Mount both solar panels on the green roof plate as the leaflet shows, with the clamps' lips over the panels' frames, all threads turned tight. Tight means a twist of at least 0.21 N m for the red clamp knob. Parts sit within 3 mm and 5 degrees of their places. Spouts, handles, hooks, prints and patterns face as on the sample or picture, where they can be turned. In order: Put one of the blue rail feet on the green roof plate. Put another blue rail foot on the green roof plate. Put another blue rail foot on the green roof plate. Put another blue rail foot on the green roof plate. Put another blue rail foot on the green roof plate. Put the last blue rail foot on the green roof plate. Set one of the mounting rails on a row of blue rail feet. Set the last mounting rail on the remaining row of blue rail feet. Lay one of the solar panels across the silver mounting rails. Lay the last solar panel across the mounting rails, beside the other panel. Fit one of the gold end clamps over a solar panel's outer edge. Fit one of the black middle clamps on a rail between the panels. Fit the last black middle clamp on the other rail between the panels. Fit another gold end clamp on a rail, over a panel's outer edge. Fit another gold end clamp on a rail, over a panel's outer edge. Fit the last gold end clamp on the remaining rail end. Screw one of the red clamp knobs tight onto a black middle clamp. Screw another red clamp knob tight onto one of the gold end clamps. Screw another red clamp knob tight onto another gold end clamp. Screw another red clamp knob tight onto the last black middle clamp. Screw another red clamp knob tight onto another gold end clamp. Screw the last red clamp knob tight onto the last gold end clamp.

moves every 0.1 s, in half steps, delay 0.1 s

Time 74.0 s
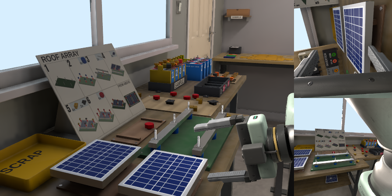C515 R528570398412528539525596489096e615479409

hold
hold
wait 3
R499500502
hold
hold
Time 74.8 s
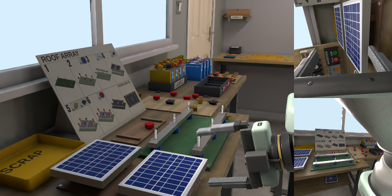C515 R528570397412526539524597489096e615479408

R499502502
R498510501
R495520503500498500500
R488530505
R481534509
R469524513
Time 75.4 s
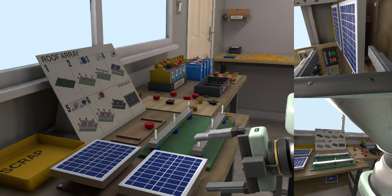C515 R526575398412526539524597490096e613484406

R461510519
R458502521
R461500517
R474500511
R486500506500500500484
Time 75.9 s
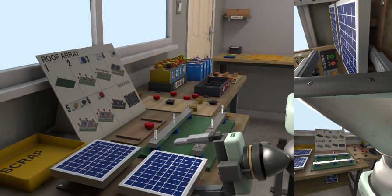C515 R516578403412526539524597490096e608486407

hold
R499498502500500500473
R500496500
R500496500500500500475
R500496500
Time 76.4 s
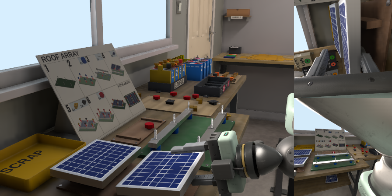C515 R514577403412526539524597490042e607486407

R500496500500500500470
hold
hold
hold
hold
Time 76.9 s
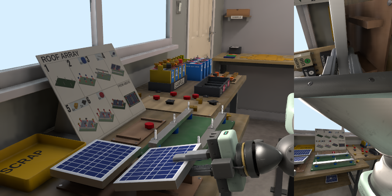C515 R514577403412527539525596489018e607485407

hold
hold
hold
R502496501
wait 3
R500486500
R501474504499502502500
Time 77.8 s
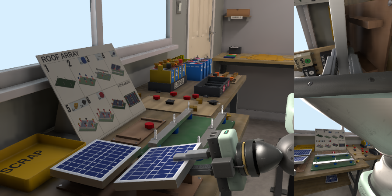C515 R515577403412527539525596489018e608484408

R506462523499512502500
R511456545501522502500
R518462572501534502500e487472523
R522472592502542501500
R523480601502548501500
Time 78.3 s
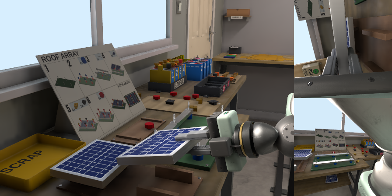C515 R518567418424527559521596484018e606477413

R527482602501550502500
R527482602499548502500
R527482602500548500500
R530482601502550501500
R528484601502550501500
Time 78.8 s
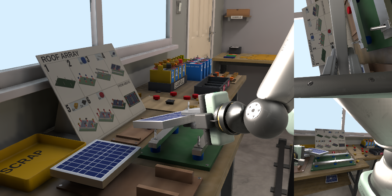C515 R525562446458527587511596476018e598474419

R528486599502550501500
R530490599502550501500e456498535
R531494597502550501500
R531496595502548501500
R530498593502548501500
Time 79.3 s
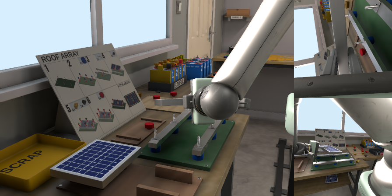C515 R532560470498527596500596473018e587473428

R529502590502548501500
R525506581501544498500
R521508567501536498500
R514510544502524501500
R508510521502510501500
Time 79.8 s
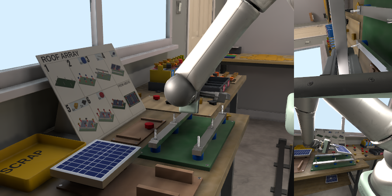C515 R539561492536527589490596475018e575477437

R502506507502502499500
hold
hold
hold
R501506496
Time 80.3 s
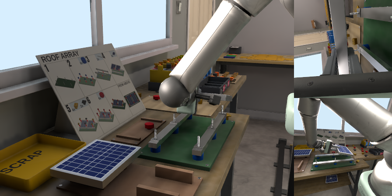C515 R539563494538526589490597476018e574478437

R499516496
R499526496
R499534498
R499536498
R501534498
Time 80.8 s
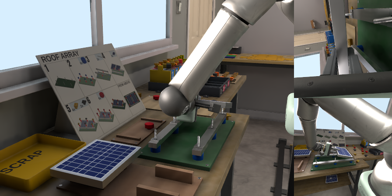C515 R539570493539526589490597476018e571484435

R500528500e487518502
R501518502e488512505
R503508505e495506503
R503502505e498504499
R503500505
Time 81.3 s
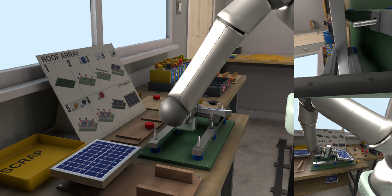C515 R539575494538526589490597476018e569487435

R503498505
hold
hold
R500500500
R499500498
hold
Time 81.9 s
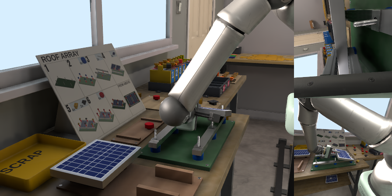C515 R539575494539526589490597476018e569487435

R501500498500502500522
hold
R500502500500500500533
R500502500
R500502500500500500518
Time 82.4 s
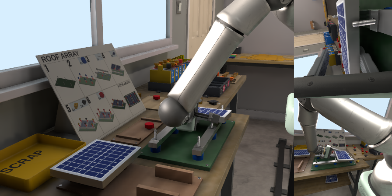C515 R539576493539526588490597476062e569487435

R500502500
R500502500500500500513
R500502500
R500504500
R496500493
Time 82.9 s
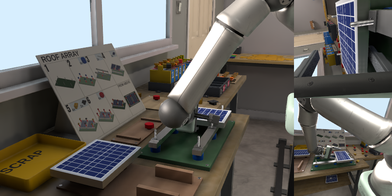C515 R539576493539526588490597476094e569488435

R493496483
R487490469
R481482459
R481466459
R483452466500496500500
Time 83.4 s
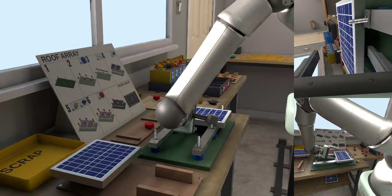C515 R536573486539526588490597476094e570487433

R479446466500486500500
R470446462500474500500
R458460447500462500500
R447476434500452500500
R441490426502446501500
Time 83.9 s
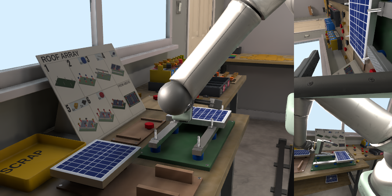C515 R528561474518526595495596474094e580480429

R442498424502444501500e534496471
R440506421500444500500
R440510421500444500503
R442512417500444500500
R442514417500446500500
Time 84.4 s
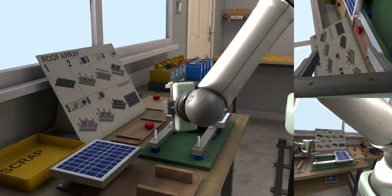C515 R512561452468526591509597476094e589480421

R442514417500446500500
R444512416500444500500
R445512414500444500500
R447514415498444499500e512504489
R451518422498450499500
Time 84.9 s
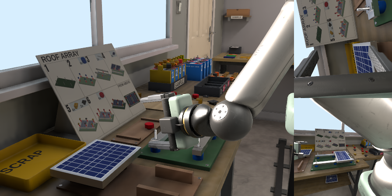C515 R497565428427526563520597484097e594482416

R458520433500456500500
R470524453500470500500
R486524479499484502500
R494516494
hold
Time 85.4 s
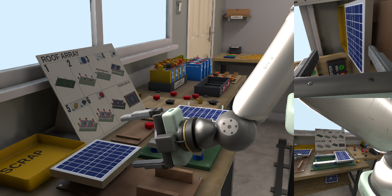C515 R489570415412526540523597490097e595486413

hold
hold
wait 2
R498510501
R495522503500498500500
R489532507
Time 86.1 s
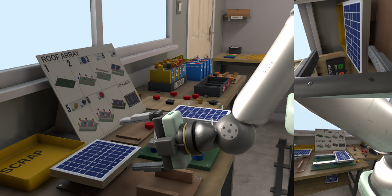C515 R488572415412526539523597490097e594488412

R482534511
R469524513
R459510517
R458502521
R461500517
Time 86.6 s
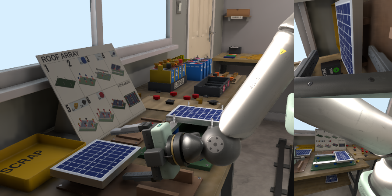C515 R481578418411525539523597490097e588494413

R474500511
R488500507501500498483
R495498503
R498496501498500499472
hold
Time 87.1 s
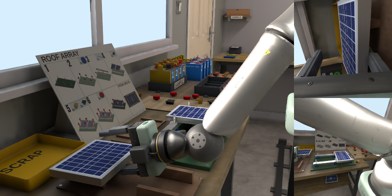C515 R476578420412526539524597490066e586495414

R500496500500500500475
hold
R501496498
R501496498500500500470
R500498500
